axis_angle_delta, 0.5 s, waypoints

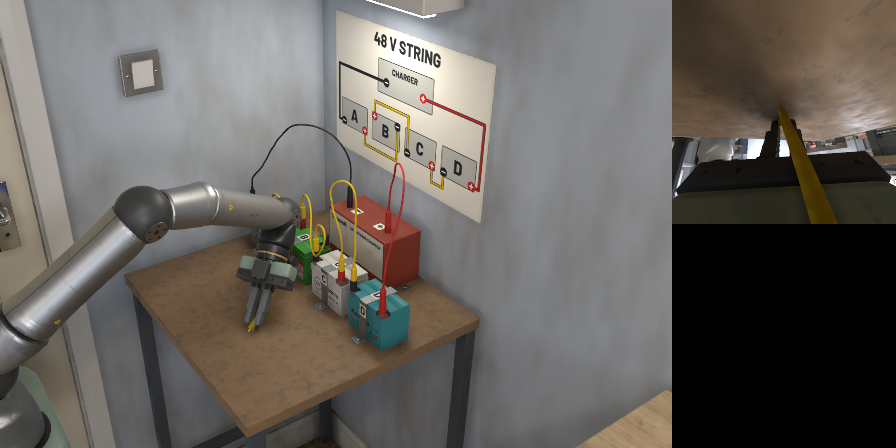R 534 -51 816, -58 -41 -70, 58 -81 0, 11. Camera -4 -1161 1722, 48 73 -49, 83 -56 -1

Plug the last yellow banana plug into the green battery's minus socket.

position: 0.7 0.3 2.9; rotation: 0.26 -0.90 -0.35 6.1; gripper: 0.0
